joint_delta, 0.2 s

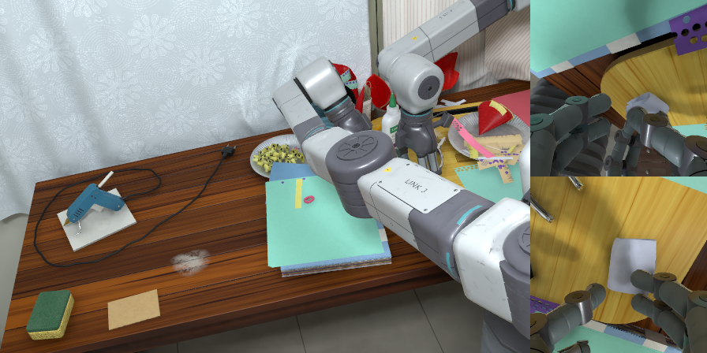R joints 105 56 -108 117 -96 75 88, 446 -192 79, 1 0 -100, -89 45 -1, 21, tips 0 -20 145, 12 18 147, -12 18 146. L joints 88 -20 -87 21 -80 108 -38, 500 -152 98, -59 5 -81, 10 -99 -13, 13, tips 0 16 146, 12 -15 146, -12 -15 146. Torso joints 178. Camera 24 723 917, 53 -58 -62, -80 -58 -14

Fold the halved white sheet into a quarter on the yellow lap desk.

R487496497494500492496501t500500500i500500500m500500500 L500500500500500500500501t500501500i500500500m500500500
